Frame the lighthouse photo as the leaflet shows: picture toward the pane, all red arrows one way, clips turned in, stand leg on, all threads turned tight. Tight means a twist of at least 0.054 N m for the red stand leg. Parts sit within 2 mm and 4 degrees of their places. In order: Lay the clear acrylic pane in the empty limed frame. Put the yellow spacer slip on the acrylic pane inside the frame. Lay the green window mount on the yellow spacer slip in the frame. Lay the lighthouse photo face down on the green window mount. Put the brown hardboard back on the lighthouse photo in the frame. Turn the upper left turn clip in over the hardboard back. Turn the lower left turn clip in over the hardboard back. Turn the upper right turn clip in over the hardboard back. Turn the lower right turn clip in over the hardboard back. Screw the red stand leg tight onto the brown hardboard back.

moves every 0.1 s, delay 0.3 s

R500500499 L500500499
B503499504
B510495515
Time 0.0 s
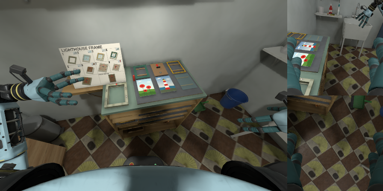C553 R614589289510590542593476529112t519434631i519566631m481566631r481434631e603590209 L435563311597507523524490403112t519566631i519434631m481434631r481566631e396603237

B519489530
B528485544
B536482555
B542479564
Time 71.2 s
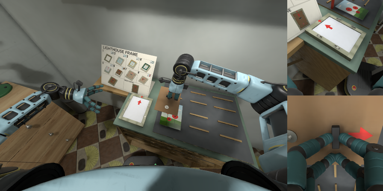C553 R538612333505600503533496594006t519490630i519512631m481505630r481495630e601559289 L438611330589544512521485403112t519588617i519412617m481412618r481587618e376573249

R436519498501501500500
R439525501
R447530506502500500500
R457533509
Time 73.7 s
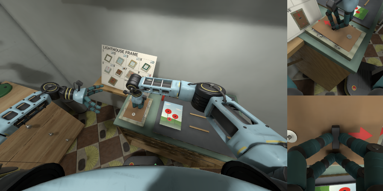C553 R492637335508600505534493594006t519490630i519512631m481505630r481495630e557571302 L439611330589544512521485403112t519588617i519412617m481412618r481587618e376573249

R502505500498500504500t500511496i500482492m500485492r500515492
Rt500504499i500494498m500495498r500505498
Rt500499500i500501500m500501500r500499500
Rt500497500i500503500m500503500r500497500
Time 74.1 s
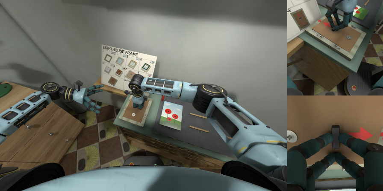C553 R492639335503600502534497594006t519490630i519512631m481505630r481495630e559572302 L438611330589544512521485403112t519588617i519412617m481412618r481587618e376573249

R501499499t500495500i500505500m500505500r500495500
Rt500488499i500511499m500513500r500487500
Rt500491500i500508500m500513501r500487501
Ri500504500
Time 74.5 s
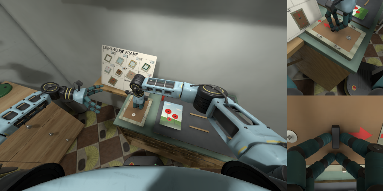C553 R492639335501600501534499594011t519487631i519515631m481508630r481492630e560573302 L438611330589544512521485403112t519588617i519412617m481412618r481587618e376573249

Rr500494500
Rr500497500
hold
Rm500501500
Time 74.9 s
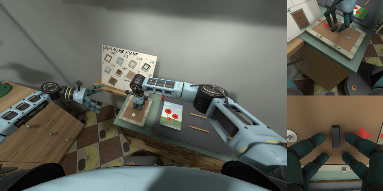C553 R492639335501600501534499594028t519478631i519522631m481520631r481480631e560573301 L439611330589544512521485403112t519588617i519412617m481412618r481587618e376573249

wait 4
R502500499
hold
hold
hold
R501493499t500494500i500507500m500507500r500493500
R500486499t500493500m500508500r500492500
